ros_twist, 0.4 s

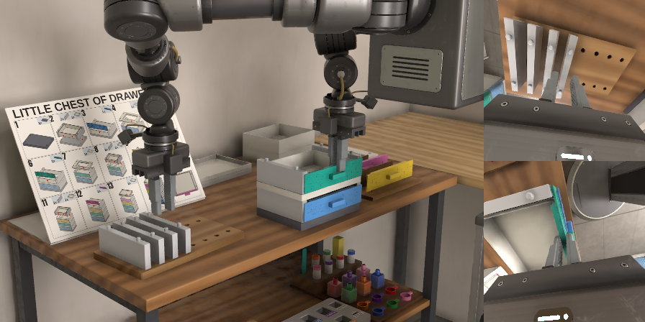R 310 5 906, 0 0 -100, -100 7 0, 9. L 458 387 875, 0 0 -100, 0 -100 0, 24. Camera -587 1286 1361, 65 -71 -28, -74 -68 0

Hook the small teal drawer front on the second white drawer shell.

right_twist: {linear: {x: 0.000, y: 0.000, z: 0.000}, angular: {x: 0.00, y: 0.00, z: 0.00}}
right_gripper: {position: 0.021}
left_twist: {linear: {x: 0.000, y: 0.000, z: 0.000}, angular: {x: 0.00, y: 0.00, z: 0.00}}
left_gripper: {position: 0.024}
